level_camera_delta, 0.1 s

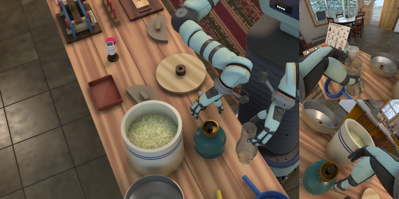R 73 1184 783, 1 100 -5, -99 0 -16, 70, tips 13 -2 104, 18 80 105, 3 81 105. L 180 1054 623, -64 77 2, 2 -1 100, 36, tips 13 -14 104, 18 -63 105, 4 -62 105. Base. Camera 1367, -8 81 58, 99 10 0

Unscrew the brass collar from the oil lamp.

R504505484505505501500t500499500i500500500m500500500 L502501498500500500485t501488498i500508499m500504499 B500500500
